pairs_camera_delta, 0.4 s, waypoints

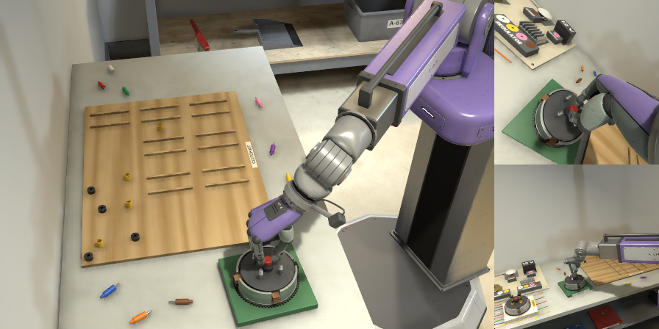R 41 179 1148, 0 74 67, -96 20 -22, 0, tips 15 38 121, 16 63 122, 7 33 70, -8 29 65, -17 31 57. Base. Camera 1847, 0 -74 -67

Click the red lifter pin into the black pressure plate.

position x=+0 y=+6 z=+5 thumb thumb_x=+5 thumb_y=+32 thumb_z=-18 index index_x=+7 index_y=-35 index_z=-16 middle middle_x=+0 middle_y=+0 middle_z=+1 ring ring_x=+0 ring_y=+0 ring_z=-1 little little_x=+1 little_y=+0 little_z=+1 | base forward=+0 left=+0 turn_left=+0.0
